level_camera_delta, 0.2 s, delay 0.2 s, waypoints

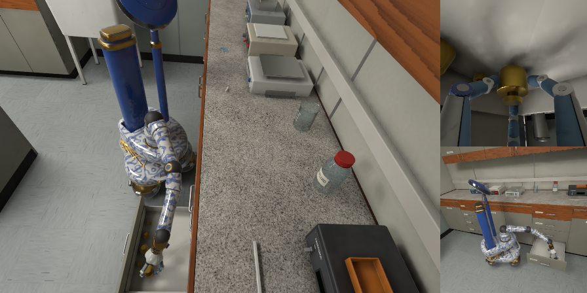R -258 1360 308, -29 87 -41, 44 -25 -86, 56, tips 0 -36 147, 31 18 147, -32 19 147. Camera 1402, 6 75 66, 100 -8 0

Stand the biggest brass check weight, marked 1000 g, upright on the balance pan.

R500499500500500500494t500500500i495497500m504497500
